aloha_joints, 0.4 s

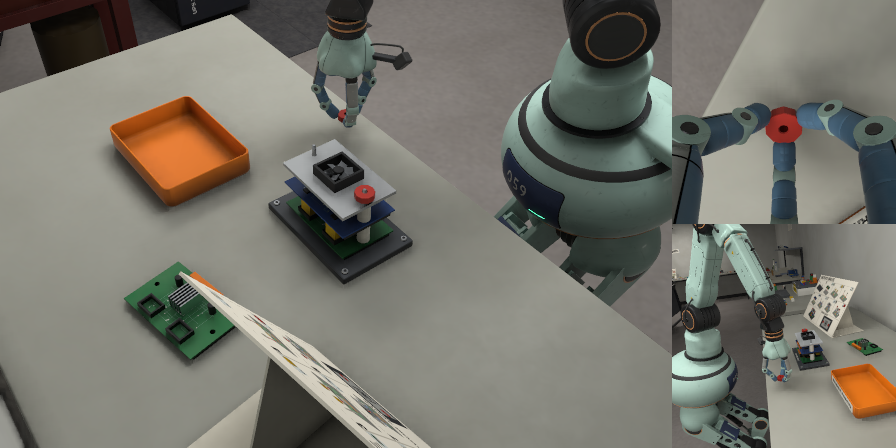R joints 34 12 129 12 31 -56, 280 -205 44, 1 0 -100, 98 21 1, 22, tips 0 -20 146, 17 9 146, -16 10 147. Torso joints 212. Base. Camera 751 629 732, -34 -63 -70, -88 48 0
[0.601, 0.210, 2.249, 0.202, 0.541, -0.979, 0.16, 0.000, -0.020, 0.146, 0.017, 0.009, 0.146, -0.016, 0.010, 0.147, 0.212, 0.000, 0.000, 0.000]

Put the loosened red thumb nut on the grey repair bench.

[0.601, 0.279, 2.261, 0.223, 0.460, -0.926, 0.05, 0.000, -0.009, 0.142, 0.005, 0.003, 0.140, -0.004, 0.001, 0.140, 0.212, 0.000, 0.000, 0.000]
